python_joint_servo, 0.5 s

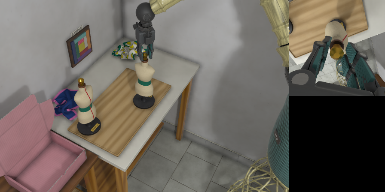R joints 151 37 5 99 -43 -58 -101, 720 -479 345, 0 0 -100, -93 -38 0, 34. Torso joints 714. Base. Camera 695 712 1276, 1 -70 -72, -100 -3 1
arm.servo_j([2.640, 0.652, 0.092, 1.721, -0.748, -1.016, -1.760])
arm.gripper.move(0.034)
torso.move(0.714)
base.move(0.000, 0.000, 0.000)

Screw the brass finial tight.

arm.servo_j([2.632, 0.713, 0.153, 1.723, -0.827, -1.059, -2.072])
